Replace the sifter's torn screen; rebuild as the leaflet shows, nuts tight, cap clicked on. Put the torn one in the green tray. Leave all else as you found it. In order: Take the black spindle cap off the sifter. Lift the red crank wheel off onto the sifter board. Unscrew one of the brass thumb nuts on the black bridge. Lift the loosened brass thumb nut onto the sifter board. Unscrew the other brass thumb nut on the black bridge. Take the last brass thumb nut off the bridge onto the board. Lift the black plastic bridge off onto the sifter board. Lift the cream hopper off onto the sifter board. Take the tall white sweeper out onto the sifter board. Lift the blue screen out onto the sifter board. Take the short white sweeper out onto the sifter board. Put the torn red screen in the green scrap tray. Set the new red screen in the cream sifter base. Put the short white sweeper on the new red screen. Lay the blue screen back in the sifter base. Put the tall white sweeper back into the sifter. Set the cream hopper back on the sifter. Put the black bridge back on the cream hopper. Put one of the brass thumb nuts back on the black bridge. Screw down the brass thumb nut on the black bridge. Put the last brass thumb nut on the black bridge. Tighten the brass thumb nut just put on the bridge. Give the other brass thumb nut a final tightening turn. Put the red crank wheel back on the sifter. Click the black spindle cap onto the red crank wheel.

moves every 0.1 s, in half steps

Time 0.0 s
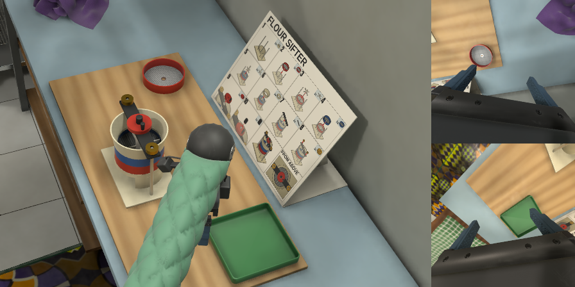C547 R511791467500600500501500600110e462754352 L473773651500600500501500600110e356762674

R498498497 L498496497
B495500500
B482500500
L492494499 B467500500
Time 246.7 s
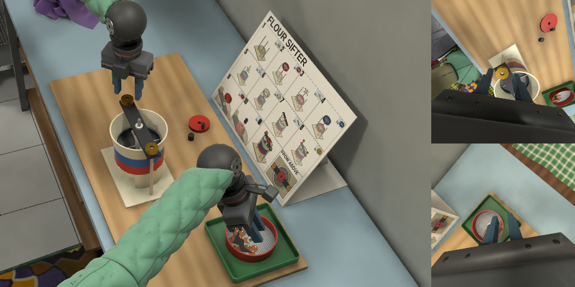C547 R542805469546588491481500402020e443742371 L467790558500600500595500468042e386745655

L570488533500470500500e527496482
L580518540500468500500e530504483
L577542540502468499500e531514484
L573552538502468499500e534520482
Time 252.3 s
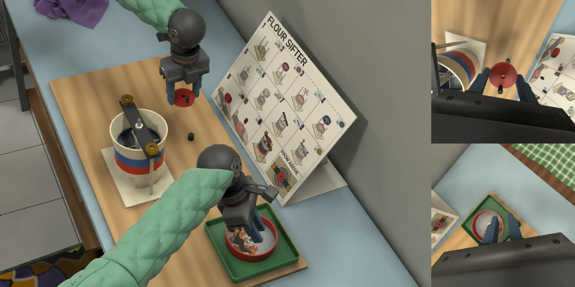C547 R543805469546588491481500402020e443741371 L498800566501600500589499546057e399746646

L441438434e512480486
L437448430500496503500e514480485
L439456428498496501500e517476480
L438462427500496500500
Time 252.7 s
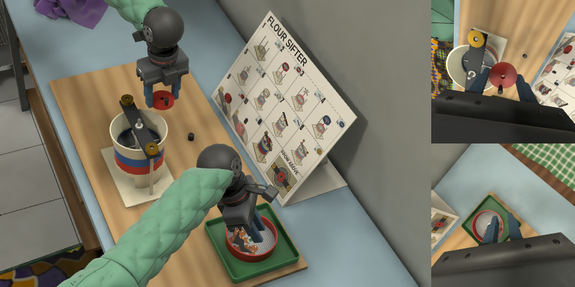C547 R543805469546588491481500402020e443741371 L485790551501600500587499549057e400740645

L436472428
L440484433498498501500
L458504451498498501500
L476516471
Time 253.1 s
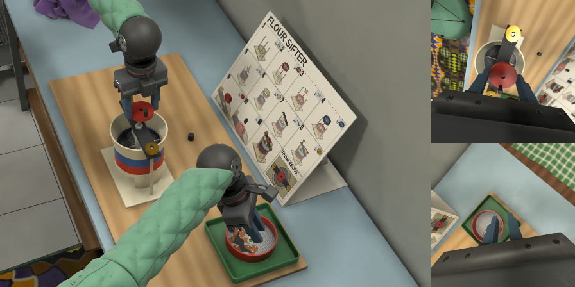C547 R542805469546588491481500402020e443741371 L475788539500600500587500550057e402737642

L488514487
hold
hold
hold
hold
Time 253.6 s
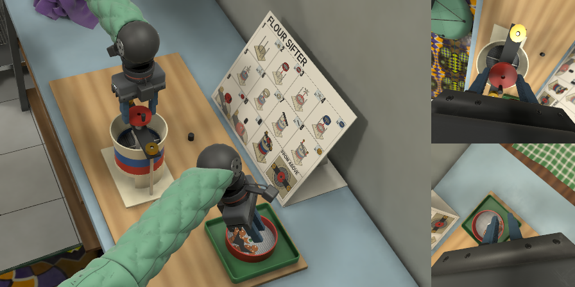C547 R542805469546588491481500402020e443741371 L474790538500600500587500550057e402738642

hold
hold
L498498497
L498502497
L498506497
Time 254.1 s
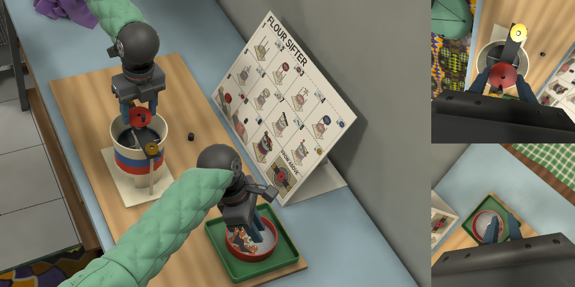C547 R543805469546588491481500402020e443741371 L474791538500600500587500550057e402738642

L499508498
L499508498
L497508500e508502494
L496508498
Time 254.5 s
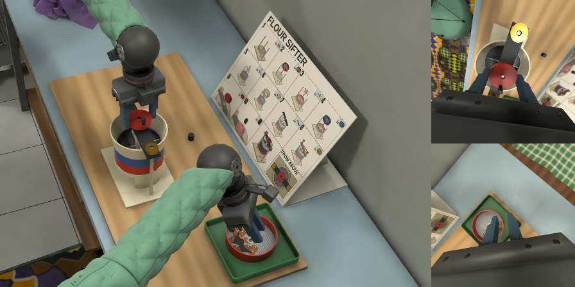C547 R543805469546588491481500402020e443741371 L474793538500600500587500550057e402739642

L498506497
L498508497
L499508498
L497508500
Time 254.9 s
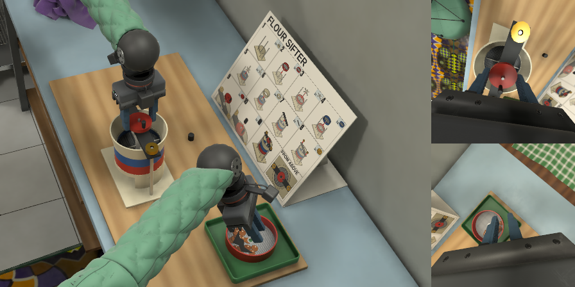C547 R543805469546588491481500402020e443741371 L474795538500600500587500550057e403740642

L496506498
hold
hold
L499498498500498500517
hold
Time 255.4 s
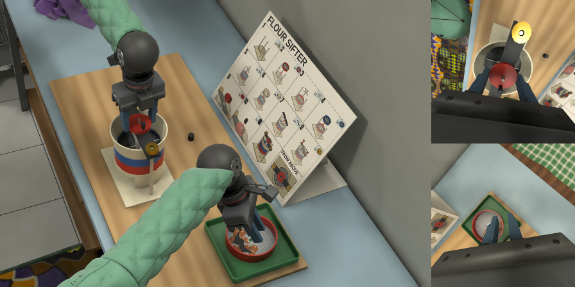C547 R542805469546588491481500402020e443741371 L474797538500600500586500550057e403740642

hold
hold
L498492497
L498470497
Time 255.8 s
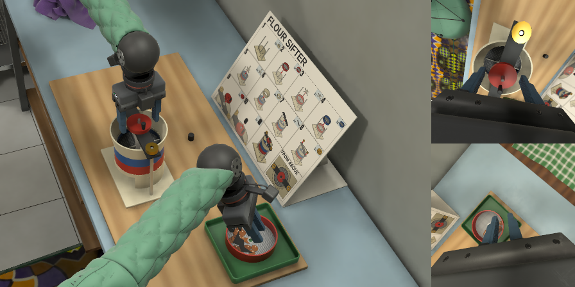C547 R543805469546588491481500402020e443741371 L474796538500600500586500551074e403740642

L500446500
L512432513500502500500e503480490
L532430529500504500460e501478492
L550456547500504500460
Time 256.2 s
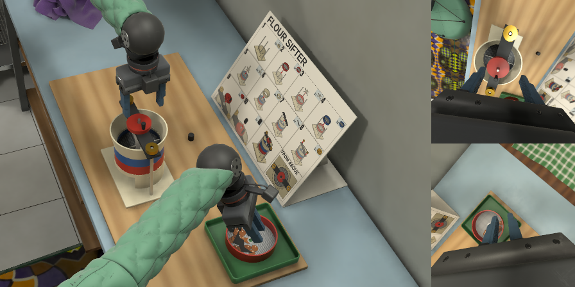C547 R542805469546588491481500402020e443742371 L477784541500600500587500550074e401736642

L566488561502504499460
L571520564502504499465
L567538560
L557556552500504500500e516530495
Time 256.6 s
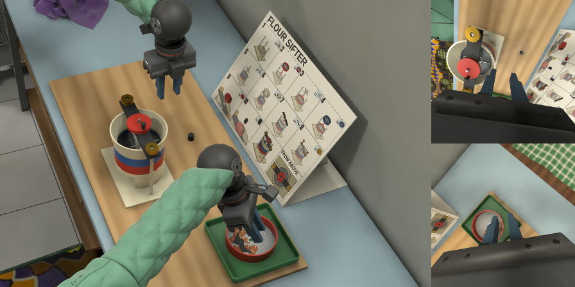C547 R543805469546588491481500402020e443742371 L492787555500600500588500547031e401740643

L549566546e516532495
L542576539502504499500e520536493
L537584532502504499500e520540493
L528592524500504497500e521542492
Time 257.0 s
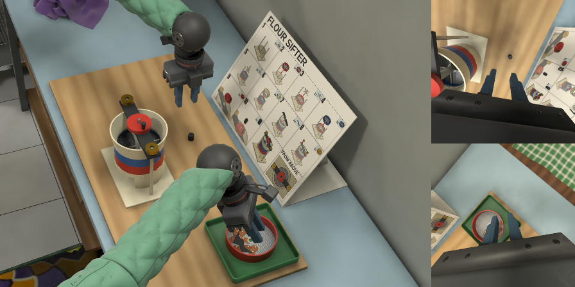C547 R542805469546588491481500402020e443742371 L502804564499600500589501545031e403746644

L519592518500504497500e518544494
L512592513e522540489
L508586507500504500500e520540490
L501566502e519530488
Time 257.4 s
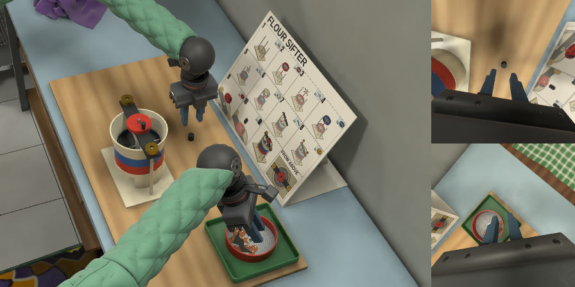C547 R543805469546588491481500402020e443741371 L505822567500600500590500543031e405754644

L499546498
L499520498
hold
hold
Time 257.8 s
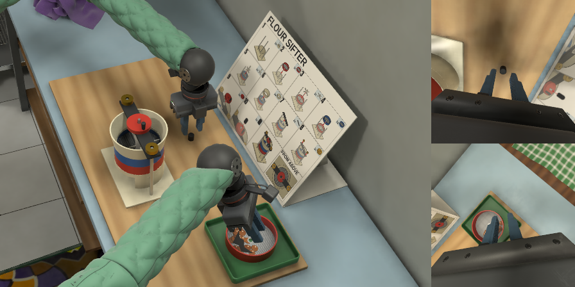C547 R543805469546588491481500402020e443741371 L506831568500600500591500542031e405756644

hold
hold
L499516498
L496532498
L496532498
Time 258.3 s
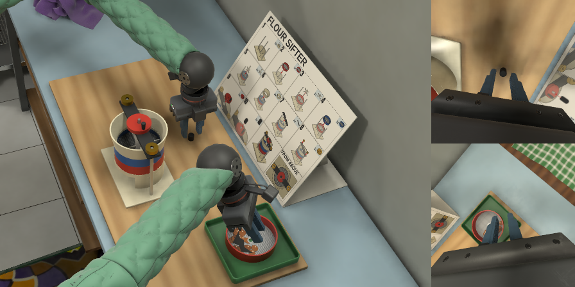C547 R543805469546588491481500402020e443742371 L506835568500600500591500542031e405758643

L497522500
hold
L498500497
L498496497502502499470
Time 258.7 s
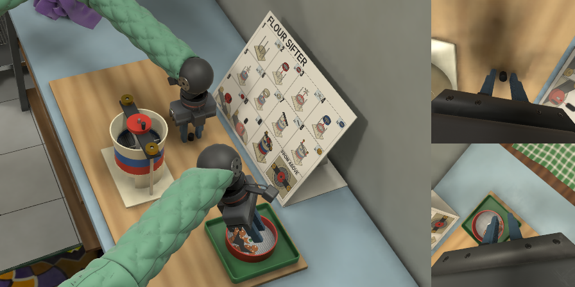C547 R543805469546588491481500402020e443742371 L505838568500600500591500542031e406759643

hold
L499496498500500500500
hold
hold
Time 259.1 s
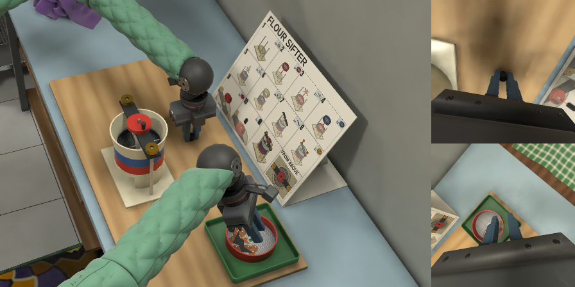C547 R543805469546588491481500402020e443742371 L506838568500600500591500541015e406759643

hold
L496466498
L496434498e505480494
L494406495e506466491
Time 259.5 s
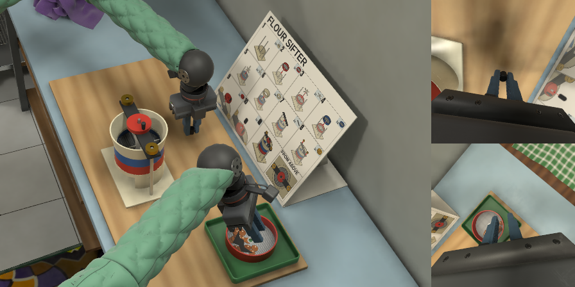C547 R543805469546588491481500402020e443741371 L505829568500600500591500541015e405757644

L489394488e504466492
L481390482e504468492
L475390476e502468493
L467394470e503466490
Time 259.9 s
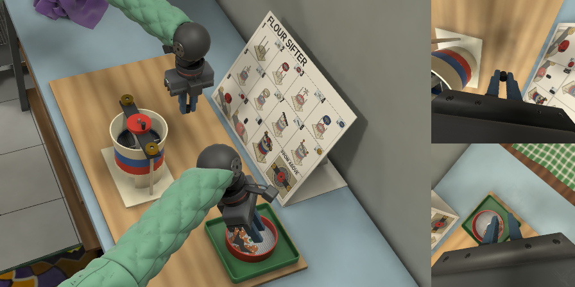C547 R542805469546588491481500402020e443741371 L501806564501600500591500541015e403748644

L460400463e503468490
L450406453e504470489
L441416444e508472487
L432432436e508474487
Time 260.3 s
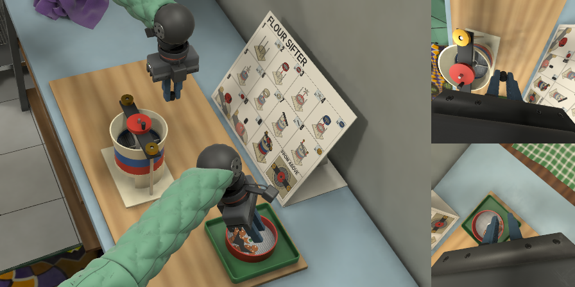C547 R542805469546588491481500402020e443741371 L490788553501600500591499541015e401740644

L426448431e511476484
L423474428e514486485
L428502431e516496485
L451526454
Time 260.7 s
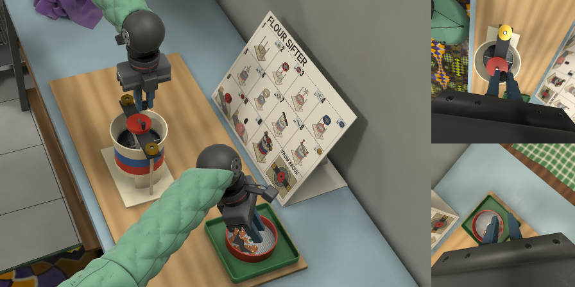C547 R542805469546588491481500402020e443742371 L475785539501600501591499541015e402736642

L476534478
L491524492
hold
hold
